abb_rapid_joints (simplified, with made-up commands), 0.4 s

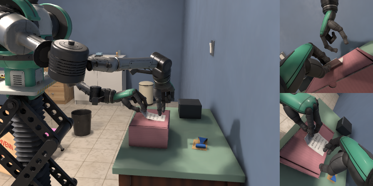R joints 69 37 -76 83 -90 59 138, 525 -75 136, 5 -8 -100, 18 98 -7, 36, tips 15 21 125, 23 73 125, 6 72 125, -10 41 66, -21 39 60. L joints 12 26 -59 109 -62 -52 86, 459 -4 117, 74 -13 -67, -66 9 -75, 0, tips 15 -39 123, 24 -49 125, 6 -50 124, -10 -43 56, -22 -42 51. Torso joints 336. Base. Camera 440 -1029 450, 0 97 -25, 100 0 1
T_ROB_R: MoveAbsJ [69.2,36.6,-76.2,82.6,-89.9,59.1,137.7], v10, fine, tool0;
T_ROB_R: g_MoveTo 36.2;
T_ROB_R: Set_thumb [15.0,21.2,124.7];
T_ROB_R: Set_index [23.4,72.6,124.9];
T_ROB_R: Set_middle [6.1,72.2,125.2];
T_ROB_R: Set_ring [-9.9,40.7,65.7];
T_ROB_R: Set_little [-21.4,38.9,60.1];
T_ROB_L: MoveAbsJ [11.6,26.2,-59.4,109.5,-62.2,-52.3,86.0], v10, fine, tool0;
T_ROB_L: g_MoveTo 0.0;
T_ROB_L: Set_thumb [14.7,-38.8,123.4];
T_ROB_L: Set_index [23.6,-49.4,125.2];
T_ROB_L: Set_middle [5.8,-50.1,124.4];
T_ROB_L: Set_ring [-9.7,-43.3,55.8];
T_ROB_L: Set_little [-21.9,-42.0,51.0];
Set_torso [335.5];
Set_base [0.0,0.0,0.0];

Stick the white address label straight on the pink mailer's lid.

T_ROB_R: MoveAbsJ [69.3,27.3,-78.0,72.8,-90.3,60.4,134.2], v150, fine, tool0;
T_ROB_R: g_MoveTo 35.7;
T_ROB_R: Set_thumb [15.0,22.1,124.2];
T_ROB_R: Set_index [23.4,72.7,124.9];
T_ROB_R: Set_middle [6.1,71.5,125.2];
T_ROB_R: Set_ring [-9.9,40.7,65.0];
T_ROB_R: Set_little [-21.0,38.2,59.5];
T_ROB_L: MoveAbsJ [11.3,26.2,-59.5,109.0,-63.0,-52.1,86.8], v20, fine, tool0;
T_ROB_L: Set_thumb [14.2,-48.9,119.7];
T_ROB_L: Set_index [22.2,-44.1,122.8];
T_ROB_L: Set_middle [5.7,-44.8,121.4];
T_ROB_L: Set_ring [-9.9,-43.1,56.1];
T_ROB_L: Set_little [-21.6,-42.0,51.1];
Set_base [-0.1,0.0,0.0];
